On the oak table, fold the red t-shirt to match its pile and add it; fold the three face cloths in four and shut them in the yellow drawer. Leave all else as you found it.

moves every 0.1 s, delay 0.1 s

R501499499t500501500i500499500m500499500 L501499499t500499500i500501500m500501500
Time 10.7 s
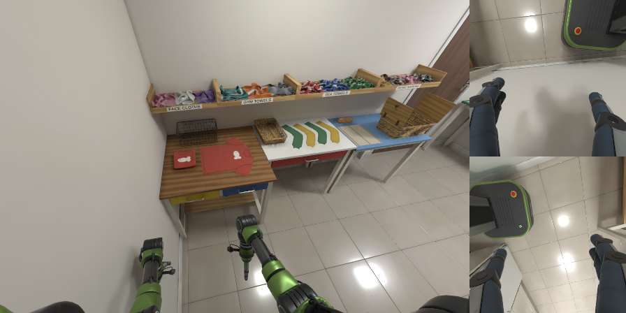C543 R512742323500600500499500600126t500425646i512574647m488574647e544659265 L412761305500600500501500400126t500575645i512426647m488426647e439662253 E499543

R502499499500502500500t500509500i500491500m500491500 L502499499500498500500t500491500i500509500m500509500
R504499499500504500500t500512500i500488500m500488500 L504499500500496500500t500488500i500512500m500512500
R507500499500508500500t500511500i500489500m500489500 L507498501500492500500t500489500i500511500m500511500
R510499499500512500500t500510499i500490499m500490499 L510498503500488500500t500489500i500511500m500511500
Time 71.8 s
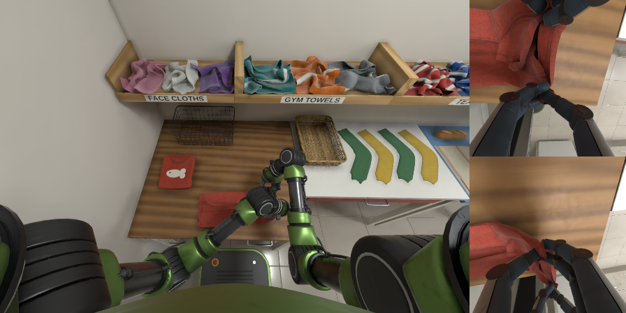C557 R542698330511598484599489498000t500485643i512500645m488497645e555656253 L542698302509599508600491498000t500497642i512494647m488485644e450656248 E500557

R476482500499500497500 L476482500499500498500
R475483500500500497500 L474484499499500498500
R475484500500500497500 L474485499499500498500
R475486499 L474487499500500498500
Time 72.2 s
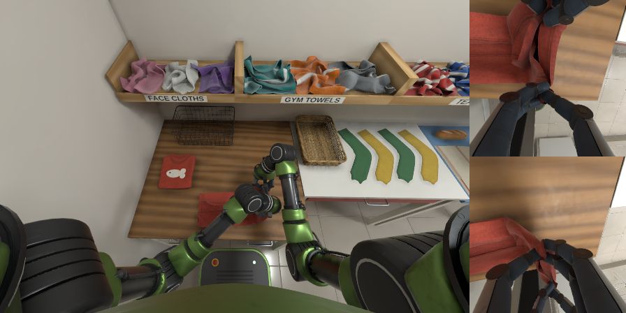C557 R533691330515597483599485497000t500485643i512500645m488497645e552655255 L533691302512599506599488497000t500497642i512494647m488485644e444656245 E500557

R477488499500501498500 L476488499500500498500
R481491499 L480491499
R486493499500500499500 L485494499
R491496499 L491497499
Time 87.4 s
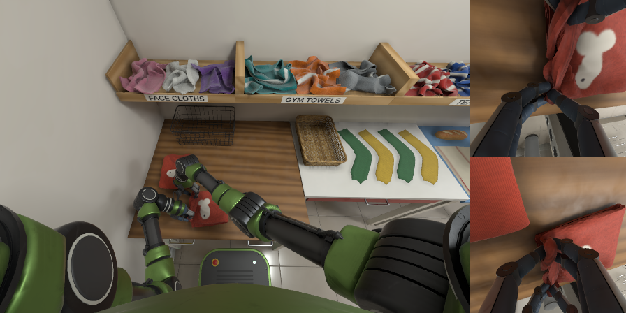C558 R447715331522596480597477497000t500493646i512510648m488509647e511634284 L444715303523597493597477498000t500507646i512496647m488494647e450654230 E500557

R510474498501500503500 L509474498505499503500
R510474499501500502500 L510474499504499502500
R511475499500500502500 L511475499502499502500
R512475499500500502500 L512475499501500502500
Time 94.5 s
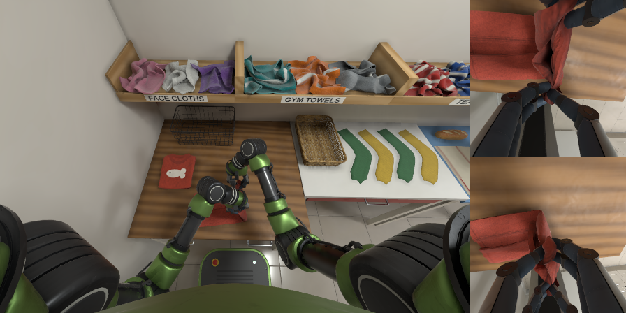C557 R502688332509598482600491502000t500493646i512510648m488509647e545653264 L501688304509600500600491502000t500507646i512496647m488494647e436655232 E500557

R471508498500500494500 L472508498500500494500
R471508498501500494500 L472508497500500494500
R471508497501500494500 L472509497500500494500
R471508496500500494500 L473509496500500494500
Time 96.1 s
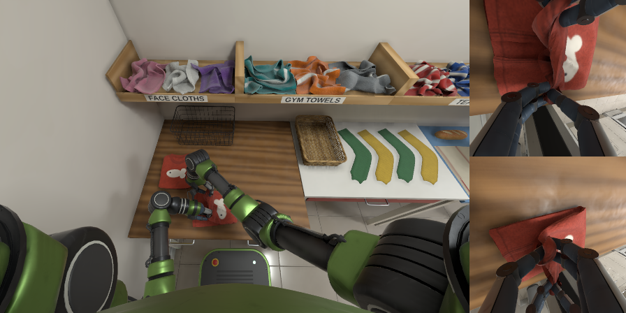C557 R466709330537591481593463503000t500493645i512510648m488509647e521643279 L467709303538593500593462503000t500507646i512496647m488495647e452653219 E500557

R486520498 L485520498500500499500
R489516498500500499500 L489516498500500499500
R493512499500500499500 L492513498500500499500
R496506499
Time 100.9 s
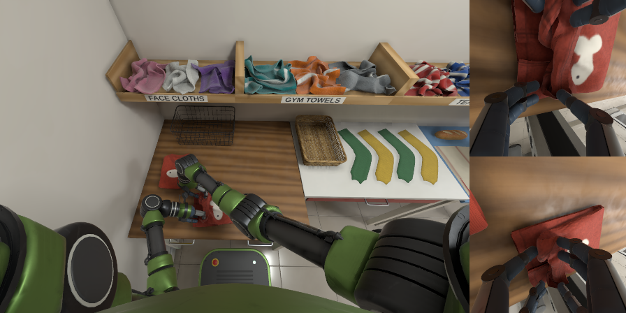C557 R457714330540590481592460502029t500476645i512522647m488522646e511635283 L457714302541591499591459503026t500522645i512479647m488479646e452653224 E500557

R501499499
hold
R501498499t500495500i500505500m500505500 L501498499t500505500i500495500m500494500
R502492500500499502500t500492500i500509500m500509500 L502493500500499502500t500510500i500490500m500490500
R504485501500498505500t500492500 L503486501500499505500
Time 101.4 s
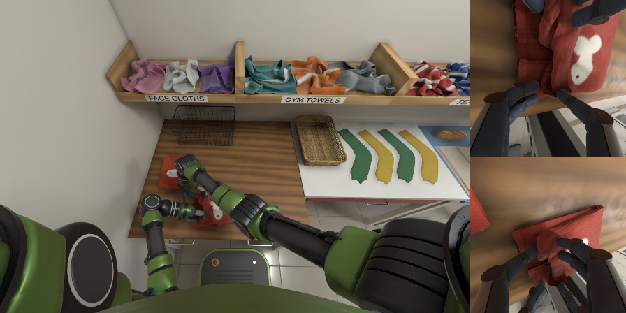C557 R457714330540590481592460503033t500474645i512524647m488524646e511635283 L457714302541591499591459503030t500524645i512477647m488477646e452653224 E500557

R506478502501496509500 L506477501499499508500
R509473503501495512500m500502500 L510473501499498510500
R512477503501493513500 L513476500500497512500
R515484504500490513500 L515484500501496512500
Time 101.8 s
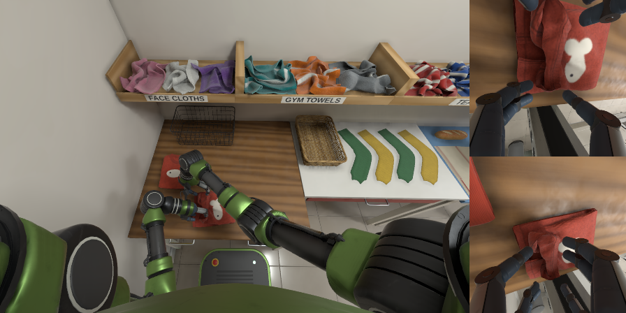C558 R458706331530594484595470507046t500468646i512531647m488531646e517640280 L459706303531595499595469505046t500532645i512469647m488469646e452653221 E500557

R517492504500487511500 L518491499503495510500
R520496505500486509500 L521496499503494508500
R523498505501485509500 L524499498504494507500
R526500504501484508500 L527500498504494507500
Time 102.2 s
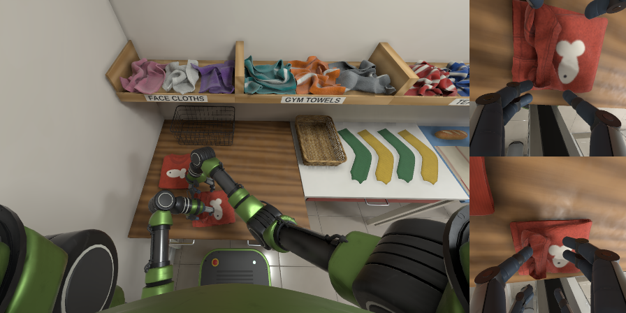C557 R465704333520597488596483522046t500468646i512531647m488531646e526645278 L466704303519598503598481511046t500532645i512469647m488469646e450652214 E500557

R529500504501484508500 L531500497504494507500
R532500504501484508500 L535499498504494507500
R535500505501484508500 L538500497504494506500
R537500505501484508500 L540500497505494506500
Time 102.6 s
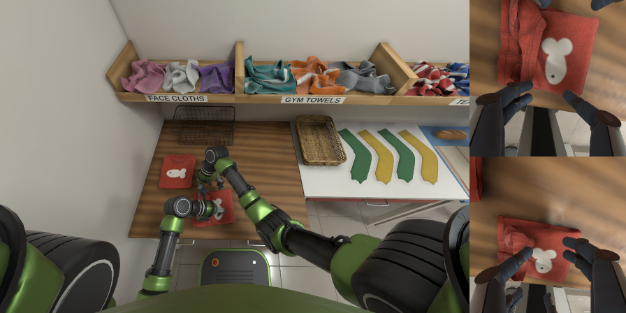C557 R475704335511599493591493541046t500468646i512531647m488531646e533648276 L476705303509599508598489517046t500532645i512469647m488469646e440650210 E500557

R537500504500485508500 L540500497504494506500
R535500503500487507500 L538499497504495505500
R529500502500489505500 L532500497503496504500
R522500502501492504500 L524500497502497503500
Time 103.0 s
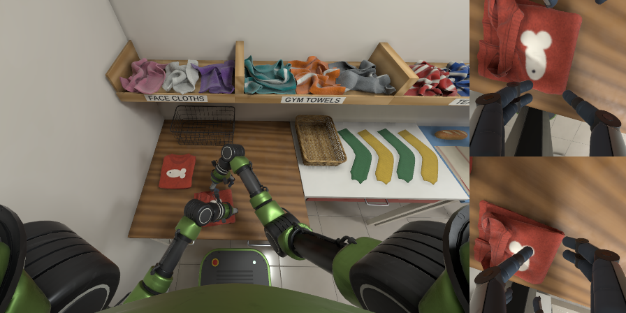C557 R487705337503600495583501556046t500468646i512531647m488531646e540651273 L490705302501599513597496524046t500532645i512469647m488469646e429651215 E500557

R513500501 L514500498
hold
R502500499 L502500499
hold
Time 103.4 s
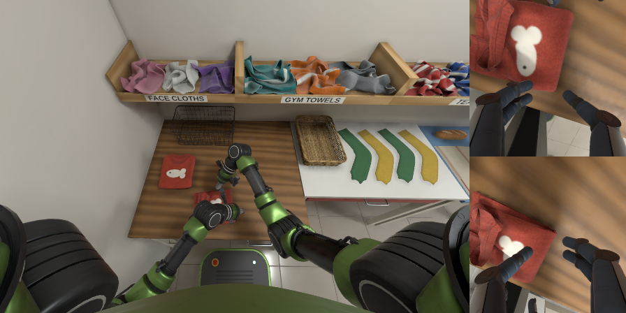C557 R491705337500600495580503560046t500468646i512531647m488531646e542651272 L494705301499599515597497526046t500532645i512469647m488469646e427652219 E500557

hold
R499502498 L499502499
R498506496499501500500 L498506500
R497511494499503499500 L496511500
R496514493499504499500 L496515501499500500500
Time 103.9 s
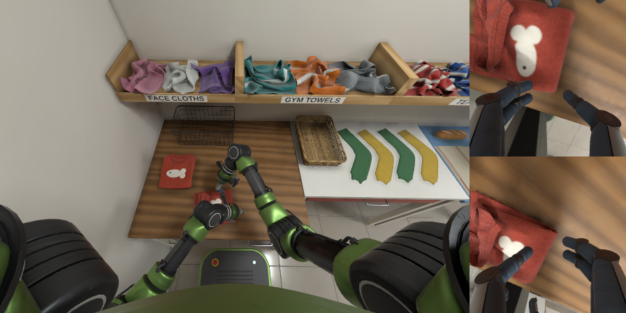C557 R491706337500600495580503560046t500468646i512531647m488531646e542651272 L494706302499599514597497526046t500532645i512469647m488469646e427652219 E500557

R495518493499504499500 L495518501
R496520493499505500500 L496521501499500500500
R497522494499505500500 L497522500499500500500
R498522496499505500500 L498522500499500500500
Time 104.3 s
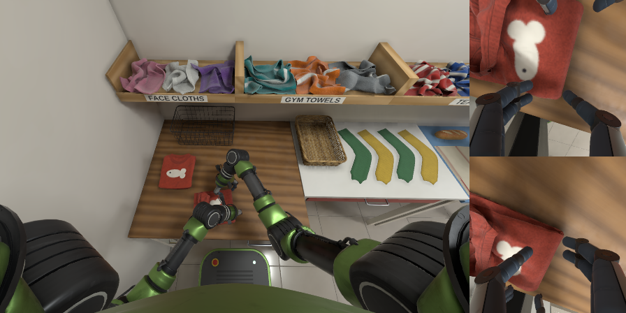C557 R489713335501600493583503555046t500468646i512531647m488531646e542652271 L492713302499599513597498526046t500532645i512469647m488469646e428652219 E500557

R499521498 L499521500499500500500
R500519499 L500519500
R500516499 L500515499
R500512499 L500512499
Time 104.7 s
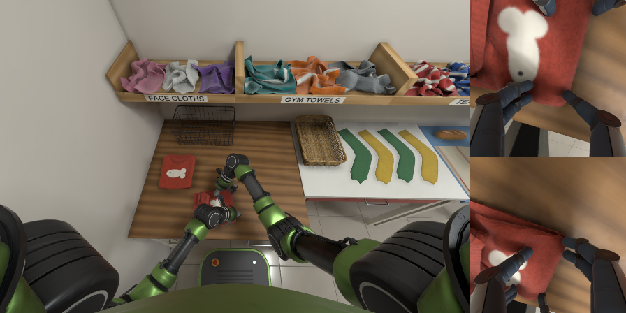C557 R489720334501600492585503552046t500468645i512531647m488531646e542652271 L492720303499599512597498526046t500532645i512469647m488469646e429652220 E500557

R500507499
hold
L500504499m500500501
hold
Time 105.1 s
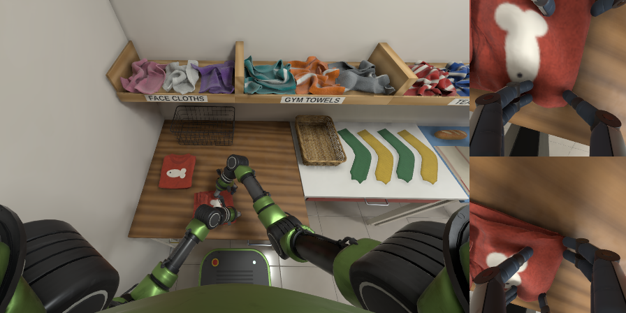C557 R489722335500600492585504552046t500468645i512531647m488531646e541651272 L492722303499599512597498526046t500532645i512469646m488469646e429652221 E500557

Rt500499501
hold
Lm500500502
Rt500501501i500497500m500498500 Lt500498500i500502500m500502501
Rt500504500i500495500m500495500 Lt500495500i500505500m500504501
Lm500505500
Rt500505500i500495500m500495500 Lt500495500
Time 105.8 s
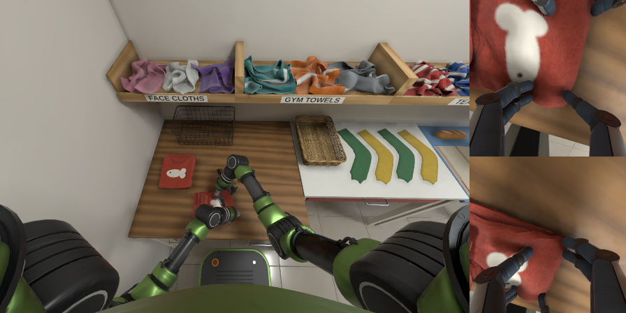C557 R489722334500600492585504552044t500469645i512530647m488529646e541651272 L492722303498599512597498526044t500531645i512470646m488469646e429652221 E500557

Rt500499500i500495500m500495500 Lt500495500i500505500
Ri500495500m500495500 Lm500504500
Ri500495500m500495500 Lt500495500i500505500m500504501
Ri500495500m500495500 Lt500495500
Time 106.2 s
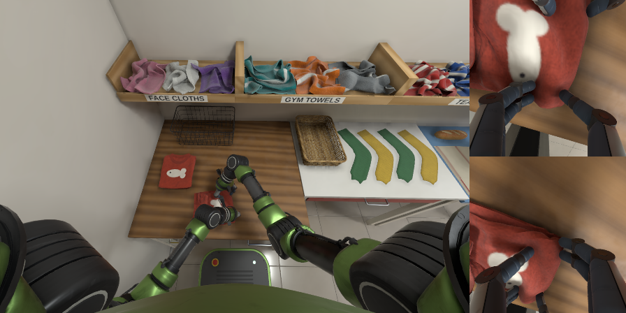C557 R489722334500600492585504552038t500469645i512524646m488523647e541651272 L492722303498599512597498526036t500526645i512473646m488472646e429652221 E500557

Rt500499501i500496500m500495500 Lt500495500i500505500m500504501
Ri500496500m500495500 Lt500495500i500505500
Ri500496500m500495500 Lt500495500i500505500m500504500
Ri500496501m500495500 Lt500495500i500505500m500504500
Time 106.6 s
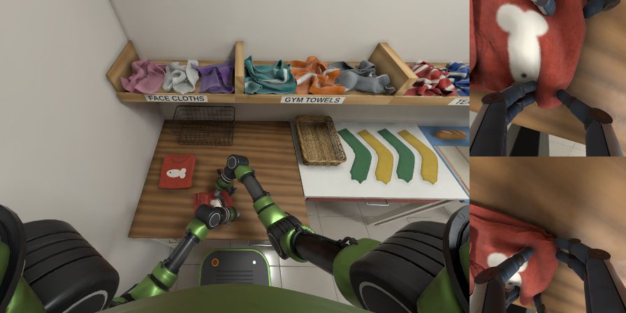C557 R489722334500600492585504552033t500469645i512520646m488519647e541651272 L492722303498599512597498526029t500522646i512476647m488474646e429652221 E500557

Ri500496501m500495500 Lt500494500i500505500
Ri500495500m500494499 Lt500494500i500506500m500504501
Ri500494500m500494500 Lt500494500
Ri500494500m500494500 Lt500494500i500506500m500499501
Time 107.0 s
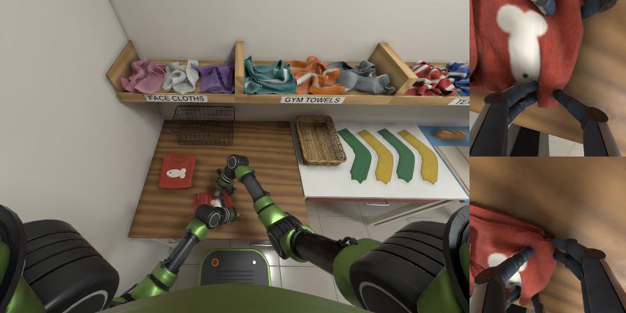C557 R489722334500600492585504552029t500468645i512515647m488514647e541651272 L492722303499599512597498526022t500517646i512478647m488477646e429652221 E500557

Ri500495500m500495500 Lt500493499i500507499
Ri500494500m500494500 Lt500498499i500503499m500501500
Ri500494499m500493499 Lt500488495i500510497m500509498
Rm500493499 Lt500478489i500519493m500518495
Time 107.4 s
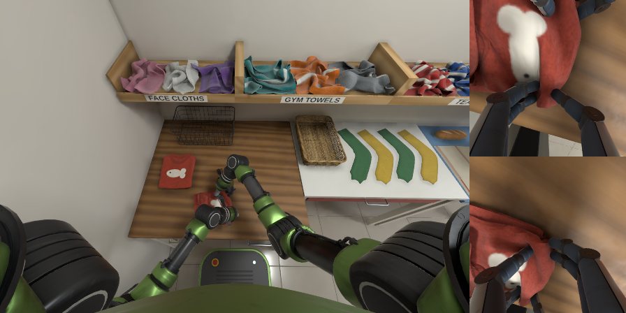C557 R489722334500600492585504552024t500468645i512509647m488509648e541651272 L492722303499599512597498526019t500514646i512479647m488476646e429652221 E500557

Ri500494500m500493499 Lt500469481i500527488m500526490
Rm500493499 Lt500474484i500524490m500521492
Ri500495500 Lm500519492
Rt500503500i500497499
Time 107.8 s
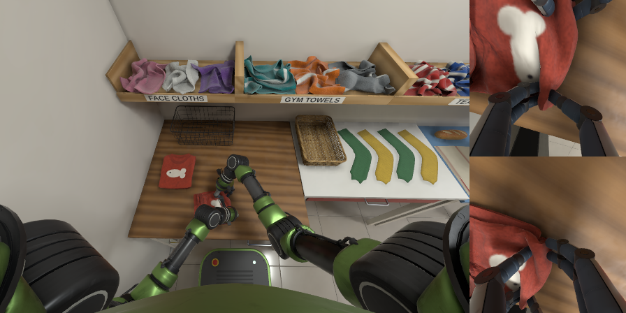C557 R489722334500600492585504552019t500468645i512504647m488504647e541651272 L492722303499599512597498526005t500506642i512484645m488484644e429652221 E500557

Rt500516496i500489494m500488494
Rt500528490i500481489m500480488
Rt500532487i500478486m500477485
Ri500481489
Rt500526490m500480488
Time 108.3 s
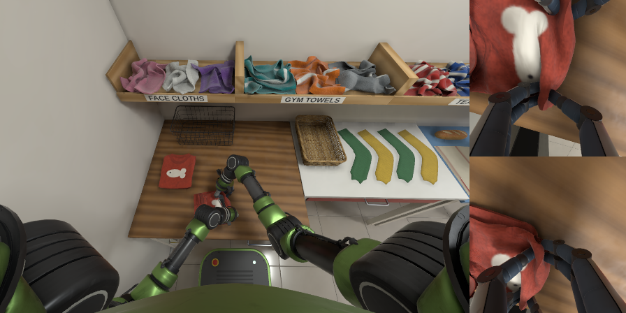C557 R489722334500600492585504552005t500476643i512498644m488498645e541651272 L492722303499599512597498526005t500506642i512485645m488484644e429652220 E500557

hold
hold
hold
hold
hold
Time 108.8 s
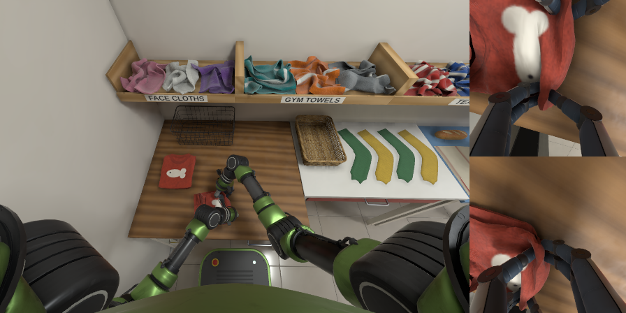C557 R489722334500600492585504552004t500477643i512498644m488498645e541651272 L492722303499599512597498526005t500506642i512485645m488484644e429652220 E500557

hold
hold
hold
hold
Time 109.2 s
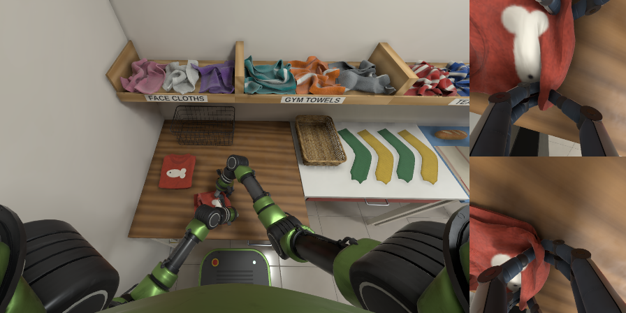C557 R489722334500600492585504552004t500477643i512498644m488498645e541651272 L492722303499599512597498526005t500506642i512485645m488484644e429652220 E500557

hold
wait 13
R501498499 L500499498
R500493499501500499500 L499494498500500500500
R498485500502501499500m500479487 L499486499501501500500
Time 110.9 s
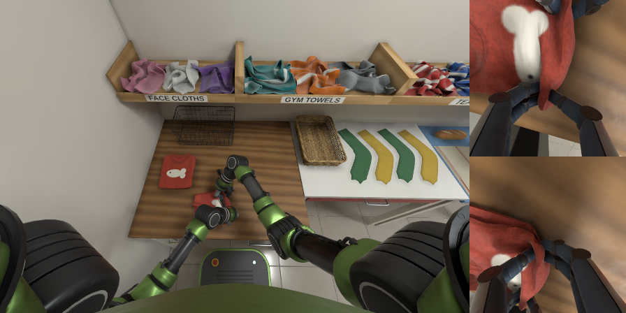C557 R489722334501600492585504552004t500477643i512498644m488498645e541651272 L492722303499599512597498526005t500506642i512485645m488484644e429652220 E500557

R496478501503501499500i500480488 L498479499502501500500
R495472501504501500500 L497473500503501500500
R495470501504501500500 L495471500503501500500
R494470502504501500500t500525490 L494470501503501501500
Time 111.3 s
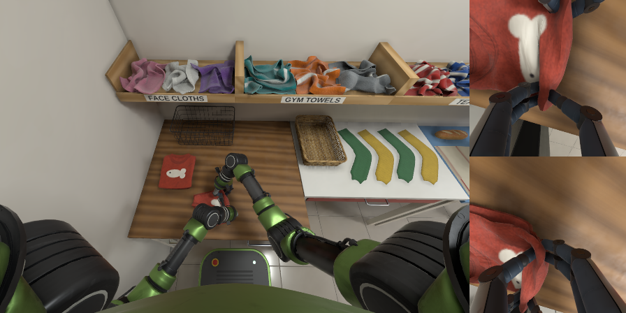C558 R487714334501600495586501551004t500478643i512498645m488498645e540651269 L490714302499599514597497524004t500506642i512485646m488484644e426651218 E500557

R493471504504501500500 L493471502503502501500
R492472504504502500500 L492472503504503501500
R491472505504503500500 L491472503505504500500
R490472506505504501500i500479487 L489473504507504501500i500522490
